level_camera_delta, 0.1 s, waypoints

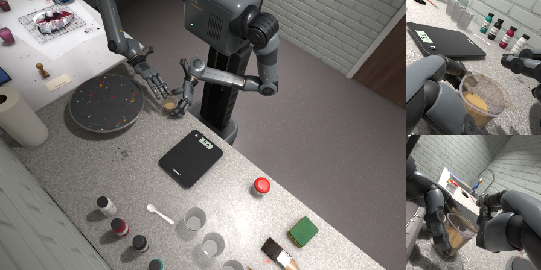R -115 852 724, 33 84 -43, 51 -54 -67, 25, tips 28 83 88, 31 122 115, 6 128 119, -20 125 113. L -65 894 683, -79 47 -39, -44 -1 90, 73, tips 17 -2 124, 28 -91 125, 6 -91 125, -13 -40 66. Camera 928, 8 85 52, 100 -9 0

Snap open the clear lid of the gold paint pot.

R500500499499500499501t500500500i500501500r500500500 L499500500500501500491t500496500i499505500m500505500r500500500
